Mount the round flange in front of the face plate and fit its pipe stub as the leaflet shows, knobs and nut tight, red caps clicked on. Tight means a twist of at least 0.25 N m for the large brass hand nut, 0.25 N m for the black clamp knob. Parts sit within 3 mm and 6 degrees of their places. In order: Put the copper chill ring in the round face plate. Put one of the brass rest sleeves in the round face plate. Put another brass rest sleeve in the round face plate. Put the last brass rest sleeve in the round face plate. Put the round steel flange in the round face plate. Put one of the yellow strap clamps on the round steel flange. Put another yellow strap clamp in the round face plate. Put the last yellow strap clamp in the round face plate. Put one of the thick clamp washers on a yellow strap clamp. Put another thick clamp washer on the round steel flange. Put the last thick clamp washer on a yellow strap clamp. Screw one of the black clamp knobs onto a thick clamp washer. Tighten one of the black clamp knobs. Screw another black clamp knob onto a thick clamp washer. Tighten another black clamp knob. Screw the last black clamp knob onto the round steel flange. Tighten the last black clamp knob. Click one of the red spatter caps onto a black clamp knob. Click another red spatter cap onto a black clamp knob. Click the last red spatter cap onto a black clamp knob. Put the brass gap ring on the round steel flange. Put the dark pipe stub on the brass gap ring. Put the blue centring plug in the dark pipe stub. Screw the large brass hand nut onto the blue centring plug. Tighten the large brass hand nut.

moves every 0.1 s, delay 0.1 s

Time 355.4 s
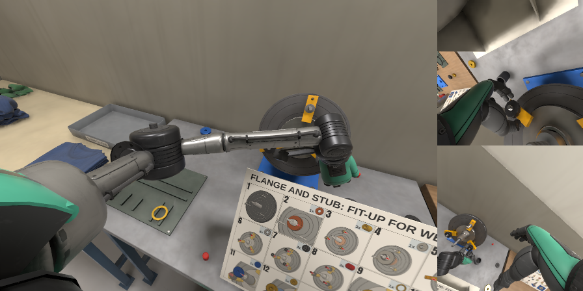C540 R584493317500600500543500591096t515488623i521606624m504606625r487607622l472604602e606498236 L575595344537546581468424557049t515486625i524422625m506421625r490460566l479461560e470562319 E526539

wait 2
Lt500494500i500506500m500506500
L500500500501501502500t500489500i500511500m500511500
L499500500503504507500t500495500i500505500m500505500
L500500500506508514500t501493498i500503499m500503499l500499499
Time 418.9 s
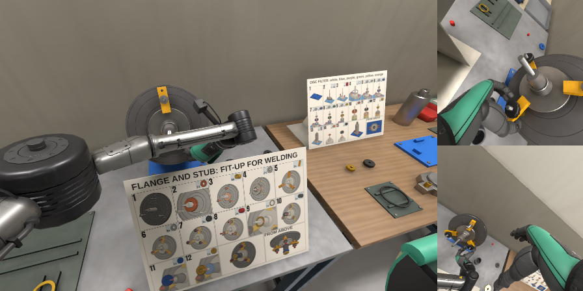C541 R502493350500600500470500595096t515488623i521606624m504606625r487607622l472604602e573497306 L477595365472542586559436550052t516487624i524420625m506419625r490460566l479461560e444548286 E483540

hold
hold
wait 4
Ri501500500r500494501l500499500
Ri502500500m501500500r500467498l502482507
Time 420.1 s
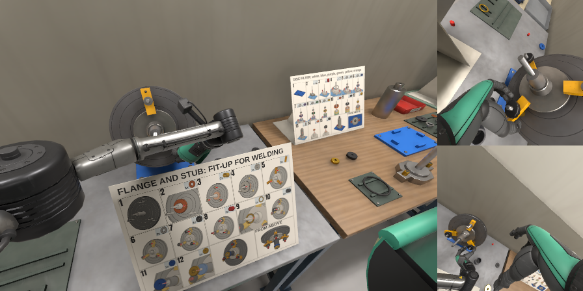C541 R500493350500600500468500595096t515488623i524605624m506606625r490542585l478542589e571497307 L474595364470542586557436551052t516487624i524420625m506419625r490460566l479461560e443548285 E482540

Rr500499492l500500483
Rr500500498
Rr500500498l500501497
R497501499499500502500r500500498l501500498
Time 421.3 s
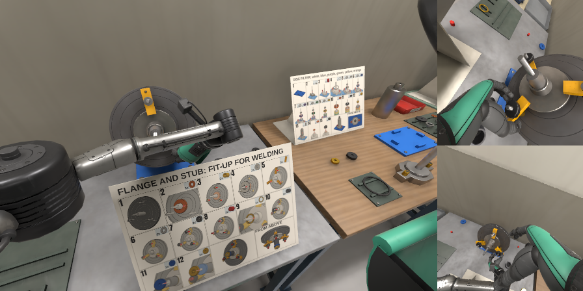C541 R484497344462588470467517593096t515488623i524605624m506606625r490540567l479539560e572506312 L474595364470542586557436551052t516487624i524420625m506419625r490460566l479461560e443548285 E482540

R472493485464506530500e505524508
R476485487458508531500e507527507
R481478491451509531500e506530507
R489472498444508531500e508531505
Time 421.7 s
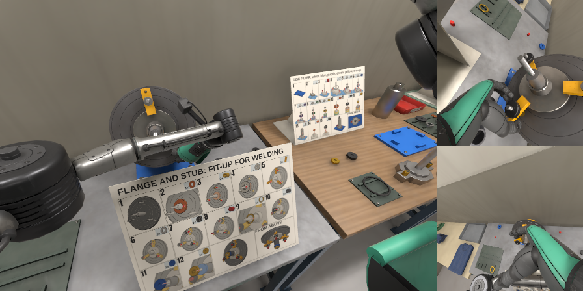C541 R471492338429538441461549578096t515488623i524605624m506606625r490540567l479539560e574516315 L474595364470542586557436551052t516487624i524420625m506419625r490460566l479461560e443548285 E482540

R498467508438508530500
R508465522433507529500
R518467535428505528500
R529475549423502527500
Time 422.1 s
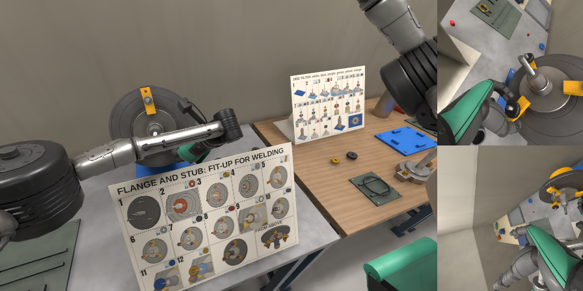C541 R471474343424453455439576522096t515488623i524605624m506606625r490540567l479539560e578529316 L474595364470542586557436551052t516487624i524420625m506419625r490460566l479461560e443548284 E482540

R537486561420498527500
R544500570418495528500
R549517576417491529500
R552536577416488531500
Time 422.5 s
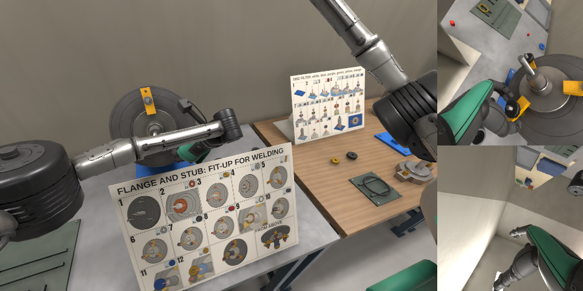C541 R488469373451421537418528450096t515488623i524605624m506606625r490540567l479539560e583543313 L474595364470542586557436551052t516487624i524420625m506419625r490460566l479461560e443548285 E482540

R552553574417487534500
R551568567419487537500
R548581558421488540500
R544590547423491541500
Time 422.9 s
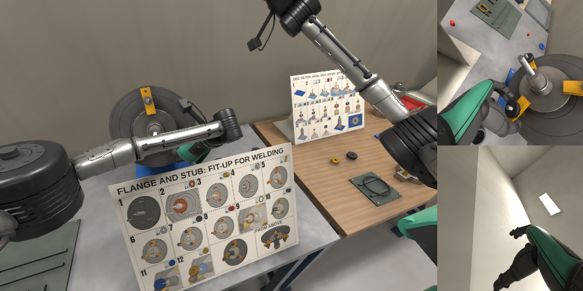C541 R510496404463485592441428464096t515488623i524605624m506606625r490540567l479539560e590554307 L474595364470542586557436551052t516487624i524420625m506419625r490460566l479461560e443548285 E482540

R538593535427495537500
R531588522435500528500
R523578511445504516500
R517566502455505505500
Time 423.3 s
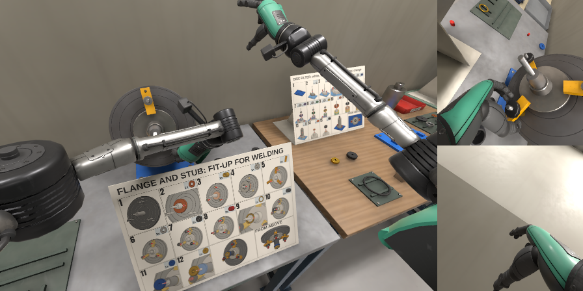C541 R524536416450551570483415549096t515488623i524605624m506606625r490540567l479539560e594558302 L474595364470542586557436551052t516487624i524420625m506419625r490460566l479461560e443548284 E482540

R514555495464504495500
R513544491472502487500
R512534487477499482500
R514526485481496481500
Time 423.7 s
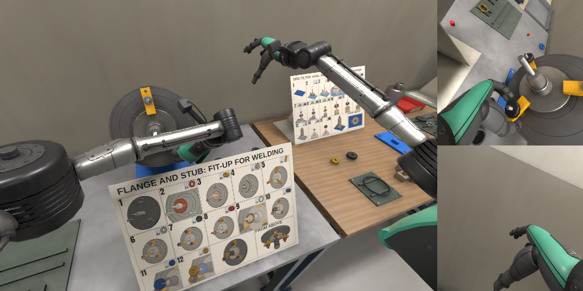C541 R530559412459582539480450584096t515488623i524605624m506606625r490540567l479539560e596555303 L474595364470542586557436551052t516487624i524420625m506419625r490460566l479461560e443548285 E482540

R515519484484494481500
R515514484486493482500
R514510484487493483500e498486505
R513507485489494485500
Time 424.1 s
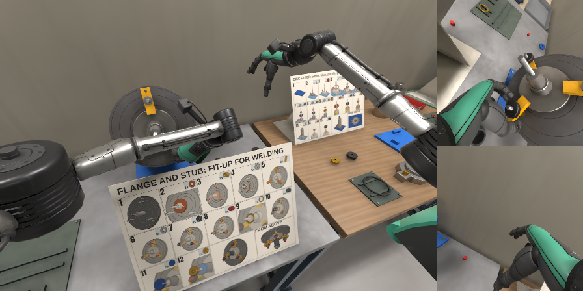C541 R537567405481597516463477590096t515488623i524605624m506606625r490540567l479539560e595550305 L474595364470542586557436551052t516487624i524420625m506419625r490460566l479461560e443548285 E482540

R512504486491494488500
R510503488492494490500
R508501491494496492500
R506501493496497495500
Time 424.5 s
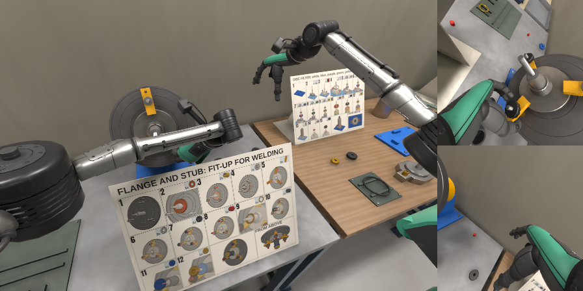C541 R543570399497600503453496588096t515488623i524605624m506606625r490540567l479539560e594547306 L474595364470542586557436551052t516487624i524420625m506419625r490460566l479461560e443548285 E482540

R503500496498498497500
hold
R500499499
hold
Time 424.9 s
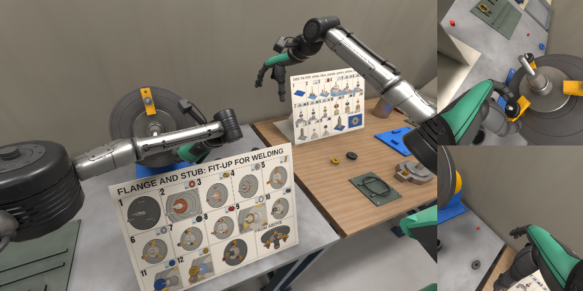C541 R544570397500600500451500587096t515488623i524605624m506606625r490540567l479539560e594547306 L474595364470542586557436551052t516487624i524420625m506419625r490460566l479461560e443548285 E482540

hold
Rt500502501i500495501m500498500 L504490490
Rt500507501i500489501m500492500 L507478481500500501500
Rt500511501i500486501m500488500 L505462484501501504500
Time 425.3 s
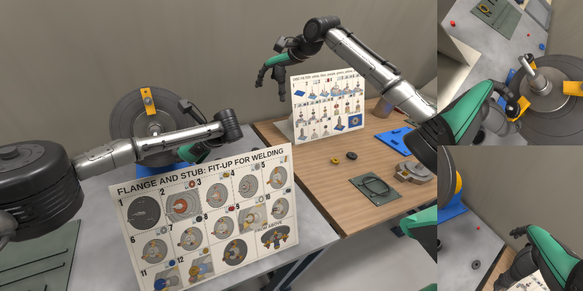C541 R544570397500600500451500587096t515489623i524602625m506605625r490540567l479539560e595547306 L475592361470542586558436551052t516487624i524420625m506419625r490460566l479461560e441546284 E482540

Rt500513501i500488500m500488500 L502450494502501506500
Rt500512500i500489500m500488500 L501443500502501507500
Rt500511500i500496500m500489500 L500443501502502508500
Rt500505500i500497500m500495500 L496444500502502509500e500464500
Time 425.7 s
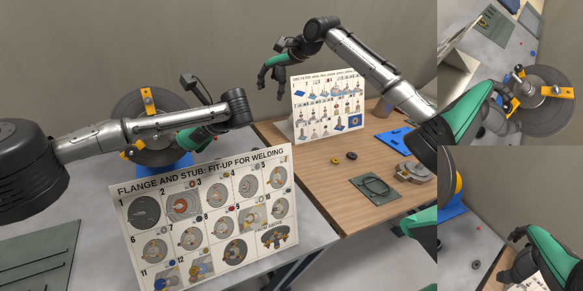C541 R544570397500600500451500587067t515505625i524585626m506589625r490540567l479539560e595547306 L476572359469537587564440548052t516487624i524420625m506419625r490460566l479461560e440536286 E482540

Rt500501500i500499500m501500500e501496500 L489447498501503510500e494462499
Rt500508500i499495500m500497500r500500498l500501499e502496499 L474457494500504511500e478467494
Rt500501500i500499500m500498500r500500499l500501500 L459470490500506513500e463466488
Rt500506500i500497500m500496500 L449487487499507514500e457463482
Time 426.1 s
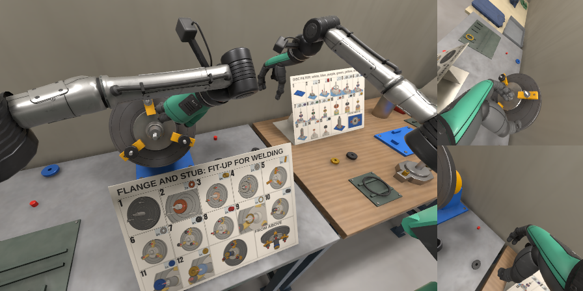C541 R544570397500600500451500587056t515512625i523582626m506584625r490540566l479539559e595546306 L468552357469532589575450544052t516487624i524420625m506419625r490460566l479461560e431521283 E482540

Rt500498500i500502500m500499500l500500501 L445499485498507513500e459462477
Rm500501500 L444509484497507512500e460469474
Ri500502500m500501500 L446513484497507511500e461483475
L448516485497506511500e462493476
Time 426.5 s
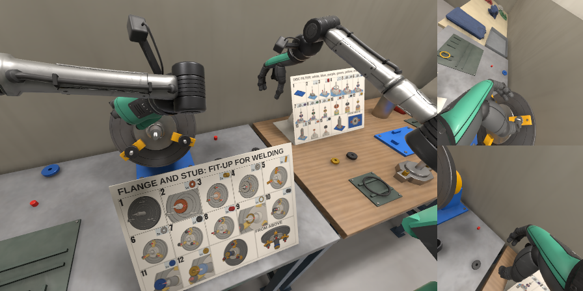C541 R544570397500600500451500587057t515511625i524583626m506583625r490540566l479539560e595546306 L446552351474528592587466535052t516487624i524420625m506419625r490460566l479461560e414508273 E482540

R500500500 L448519485497506510500
L448521485497506510500
R500502500 L449521485497506510500
R500515500 L450522485497505509500
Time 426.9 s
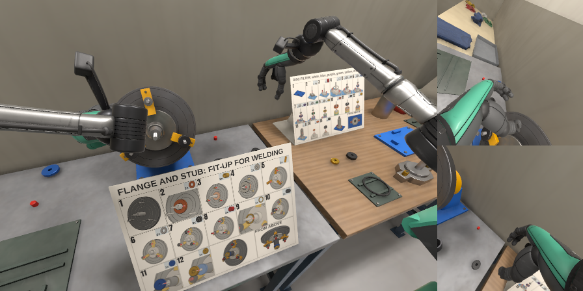C541 R544570397500600500451500587058t515511625i524583626m506583625r490540566l479539560e595546306 L425560345478528594594482528052t516487624i524420625m506419625r490460566l479461560e399509262 E482540

R500530500 L450523485497505509500
R500543499499500500500 L450524485497506509500
R500550499 L451525485497506509500e471517467
R499554500 L451525485497506509500e467530460
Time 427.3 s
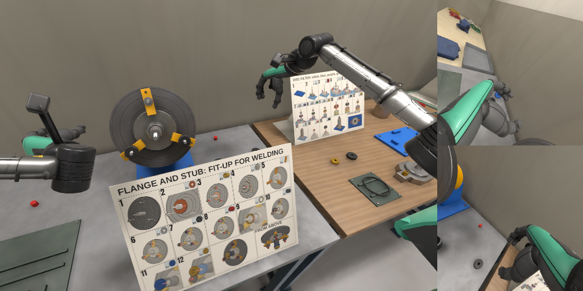C541 R544584397500600499451501587058t515511625i524583626m506583625r490540566l479539560e596551304 L404570339483529594598496519052t516487624i524420625m506419625r490460566l479461560e388513249 E482540

R499554500 L451525485497506509500e469537456
R498552499500500501500 L450524484497506509500e474536452
R498552499 L450524484497506509500e479535451
R499552499e497509498 L450524484497506509500e486533451
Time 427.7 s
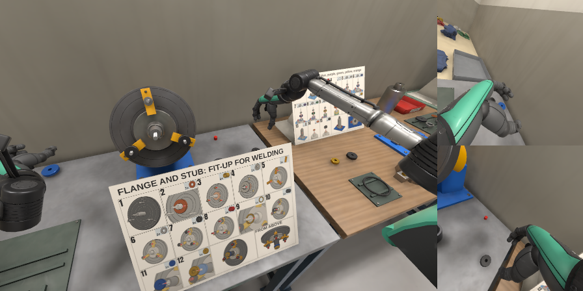C541 R544606397500600499451501587058t515511625i524583626m506583625r490540566l479539560e595558302 L383581333487532594599509511052t516487624i524420625m506419625r490460566l479461560e377527230 E482540

R500549500e493515499 L450523484497506509500e491528455
R501540500500500500500 L450523484497507509500e496523459
R499532499 L450522484496507510500e499519466
R500520500 L449521482496507510500e501514473
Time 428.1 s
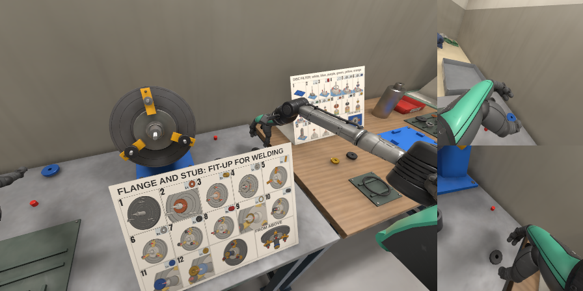C541 R543625397499600498451501587058t515511625i524583626m506583625r490540566l479539560e592563302 L363591327491535593597523500052t516487624i524420625m506419625r490460566l479461560e374537213 E482540

R500515499 L451520481495507510500
R500506500 L459514479492506509500
R500503500 L469507479490506507500
L479500482491505506500
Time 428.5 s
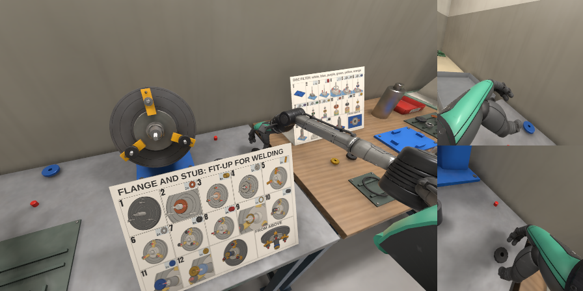C541 R543631396500600498451501587058t515511625i524583626m506583625r490540566l479539560e591565302 L346599319495542591593535489052t516487624i524420625m506419625r490460566l479461560e375540206 E482540

L487497487493504504500
L494498494
R500500500 L498499498499500501500
hold
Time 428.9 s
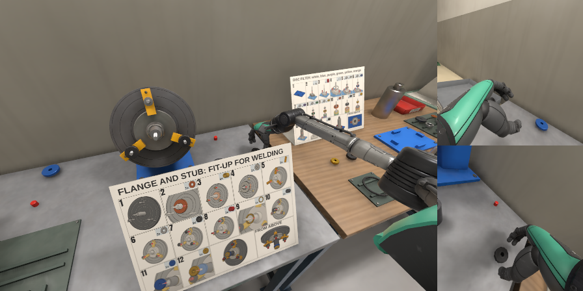C541 R543631397500600499451501587058t515511625i524583626m506583625r490540566l479539560e591565302 L340599314497551586590539480052t516487624i524420625m506419625r490460566l479461560e375539199 E482540

hold
R498505499t500503500i500498500m500497500
R496511499501500500500t500505500i500495500m500495500
R497515499m500495500
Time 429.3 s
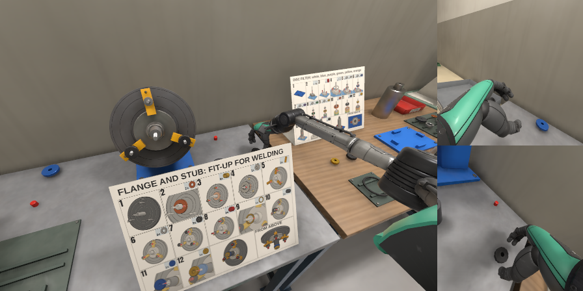C541 R543632396499600499451501587055t515512625i524582626m506582625r490540566l479539560e590566302 L340599313496551586590539481052t516487624i524420625m506419625r490460566l479461560e375539199 E482540

R499515500t500504500i500495500m500495500
R500511500t500504500i500495500m500495500
R500506500t500504500i500494500m500495500
Rt500504500i500494500m500495500
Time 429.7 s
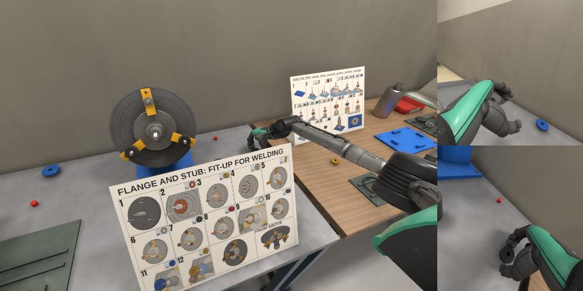C541 R542637396500600499451500587043t515517625i524575626m506575625r490540566l479539560e588568302 L340599313496551586590539481052t516487624i524420625m506419625r490460566l479461560e375539199 E482540

Rt500504500i500494500m500495500
Rt500505500i500494500m500495500
Rt499500500i500494500m500500499
Rt500506499i500497499m500497499
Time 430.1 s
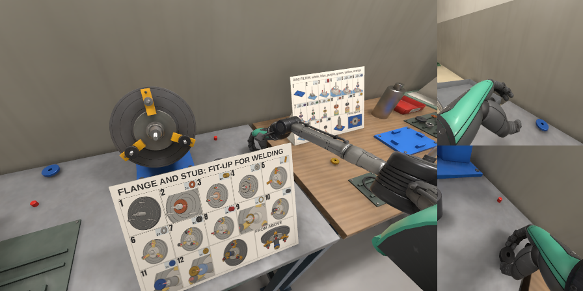C541 R542638396500600500451500587035t515520625i524569626m506571626r490540566l479539560e588568302 L340599314496551586590539481052t516487624i524420625m506419625r490460566l479461560e375539199 E482540

Rt501518496i499493498m500492498r500500498l500500498
R500498500t502520496i499493498m500491498r500500497l501500497
R499489499501499499500t502520495i499491497m500491497r500500497
R497479498502498499500t502520495i498490497m499490496r500500497l501501497
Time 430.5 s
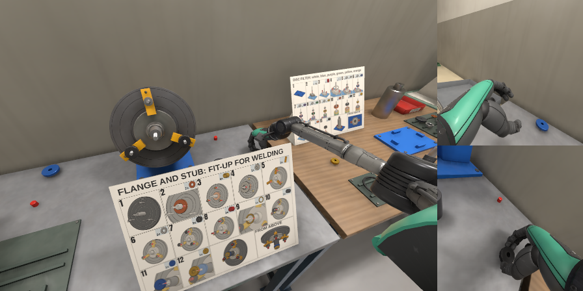C541 R542637396500600500451500587032t515522625i524568626m506570625r490540563l479539558e589567302 L340599313496551586590539481052t516487624i524420625m506419625r490460566l479461560e375539199 E482540

R490468495506494498500r500500497
R481460491509490497500r500500497l500500498
R474456487511487495500t501520495r500500497l500500498
R470456485512487495500t501523494i499489497m500489497l500500498
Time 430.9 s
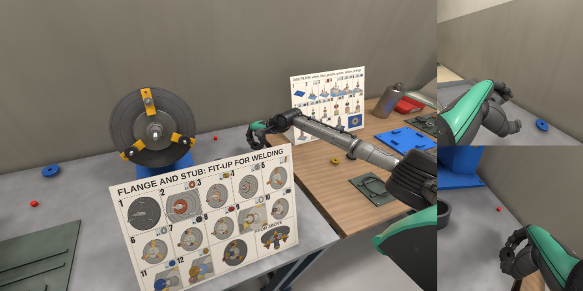C541 R537623394503599510442494581032t516522624i523568625m505569625r490540560l479540555e595563300 L340599313496551586590539481052t516487624i524420625m506419625r490460566l479461560e375539199 E482540

R468458484512487495500t501526492i499487496m500488496r500501498l500501498
R468459484512487496500t501528491i499486496m500487495r500501498l500501498
R467459484512487496500i498486496
R467459484512487495500m500486495r500501499l500501499
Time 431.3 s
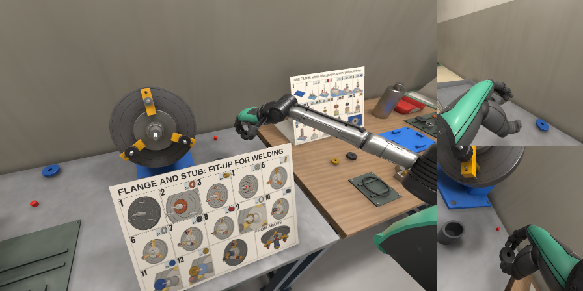C541 R524605388506596529427485567031t516522624i524568625m505570625r490541557l478541552e598559299 L340599313496551586590539481052t516487624i524420625m506419625r490460566l479461560e375539199 E482540

R466461483512487495500
R465463483512486495500
R465465482512486496500r499501499
R466467481512487496500e493494508
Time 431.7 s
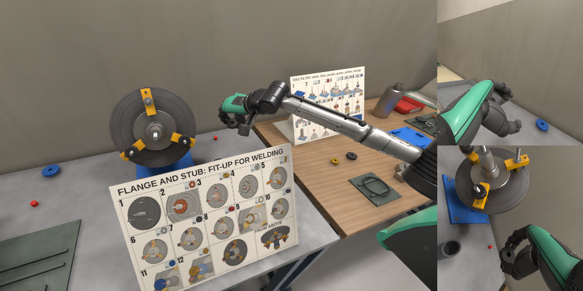C541 R511591383506589544416481550031t515522624i524568625m505569625r490542557l478542551e597558301 L340599314496551586590539481052t516487624i524420625m506419625r490460566l479461560e375539199 E482540

R466469480512487495500
R465471480512487495500
R464474479512486496500
R464476479512486496500
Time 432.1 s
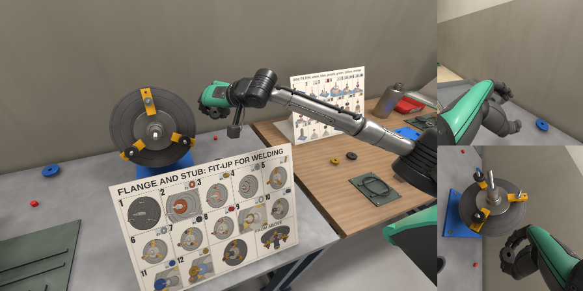C541 R495576375501579562406480527031t515522624i524568625m505569625r490542556l478542551e592556305 L340599314496551586590539481052t516487624i524420625m506419625r490460566l479461560e375539199 E482540

R465478478512486496500
R465480478513486496500
R465483477513487496500
R465485478512487495500
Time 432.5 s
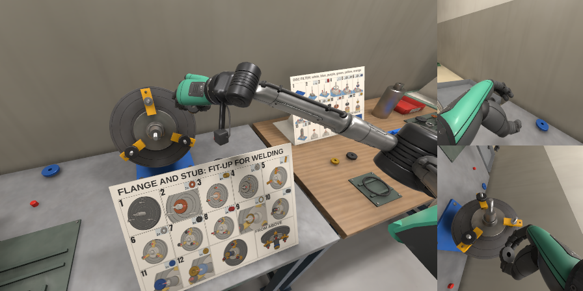C541 R479567366491566575401483504031t515522624i524568625m505569625r490542556l478542551e585557309 L340599313496551586590539481052t516487624i524420625m506419625r490460566l479461560e375539199 E482540

R465486479512486495500
R466487481512486496500
R468489484512487496500
R471491489512487496500e484494508
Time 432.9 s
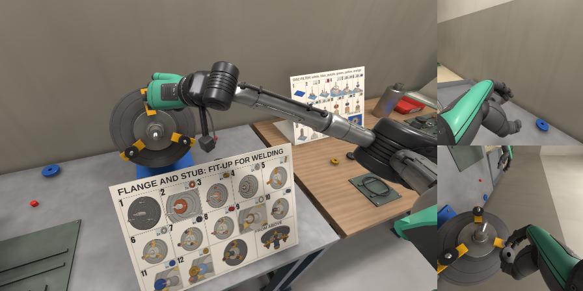C541 R464561358480553582402491482031t515522624i524568625m505569625r490542556l478542551e577556313 L340599313496551586590539481052t516487624i524420625m506419625r490460566l479461560e376539199 E482540

R477495496510489497500e487492507
R484499501507492498500
R491502505504495499500
R495503506502497499500
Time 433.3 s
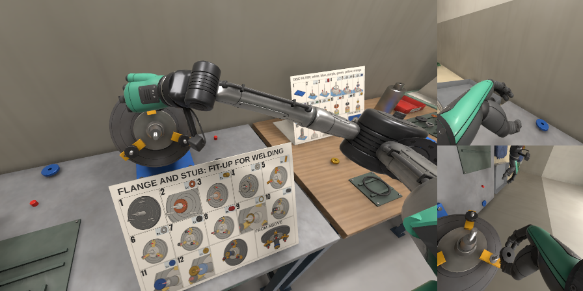C541 R455558357470544585405499468031t515522624i524568625m505569625r490542556l478542551e573553315 L340599313496551586590539481052t516487624i524420625m506419625r490460566l479461560e376539199 E482540

R498502505
R499500503
R500500501
hold
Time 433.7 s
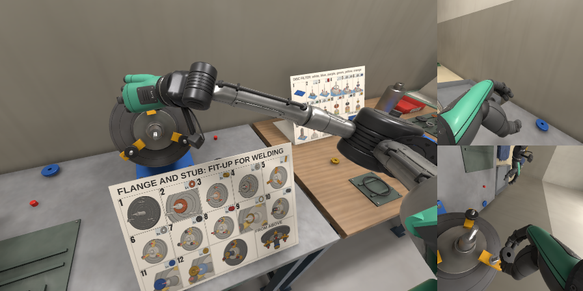C541 R454559359469543585406500466031t515522624i524568625m505569625r490542556l478542551e572553316 L340599313496551586590539481052t516487624i524420625m506419625r490460566l479461560e376539199 E482540

hold
hold
R501503504502500501500
R501507507504500501500
R501509508504500501500
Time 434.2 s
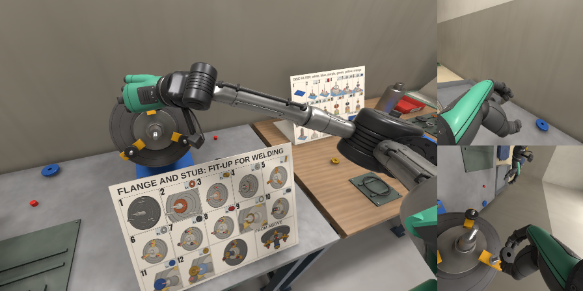C541 R454560360469541586406500466031t515522624i524568625m505569625r490542556l478542551e573554315 L340599313496551586590539481052t516487624i524420625m506419625r490460566l479461560e376539199 E482540

R500507506503500501500
R499504505
R499503505
R499502505
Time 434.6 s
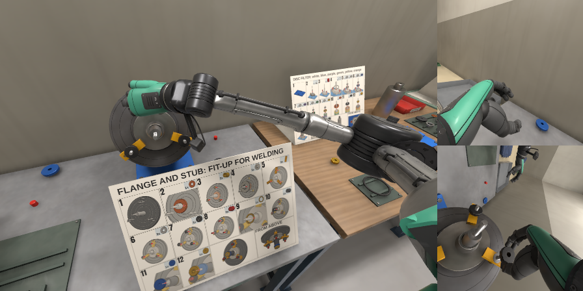C541 R454563362469538587406500466031t515522624i524568625m505569625r490542556l478542551e572556315 L340599313496551586590539481052t516487624i524420625m506419625r490460566l479461560e376539199 E482540

R498502505
hold
R499501502
hold
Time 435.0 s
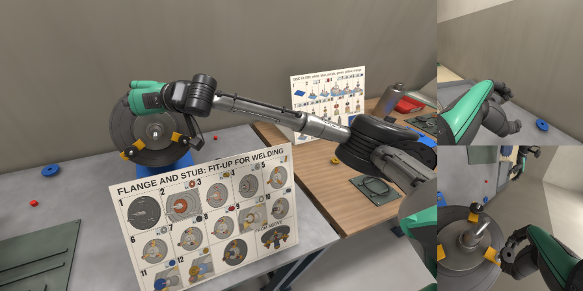C541 R453564364469538587406500466031t515522624i524568625m505569625r490542556l478542551e572556315 L340599313496551586590539481052t516487624i524420625m506419625r490460566l479461560e376539199 E482540

hold
hold
R499502504t500527492m501486494r500501500
R497504509
R496505511t501526492i498487496
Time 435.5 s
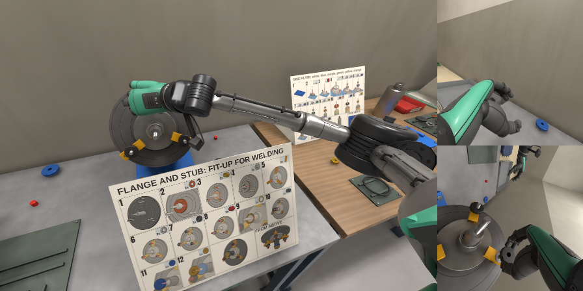C541 R453564366469538587406500466031t515522624i524568625m506570625r490543556l478542551e571556315 L340599313496551586590539481052t516487624i524420625m506419625r490460566l479461560e376539199 E482540

R497504509
R498503507m499487495
R499501505499501503500
R499500503493508517500
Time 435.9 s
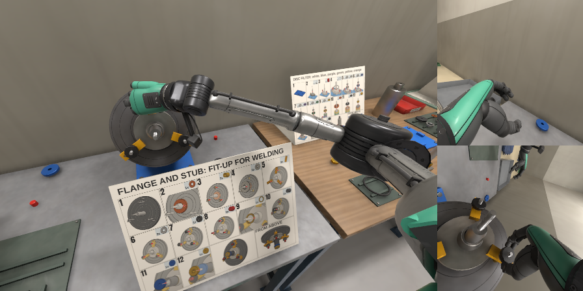C541 R451566369468538587406499466032t514522624i524567625m507569625r490543556l478542551e569556315 L340599313496551586590539481052t516487624i524420625m506419625r490460566l479461560e375539199 E482540

R499500503488514531500
R501500503490511525500t503526493i498488497
R501500503496505511500
hold
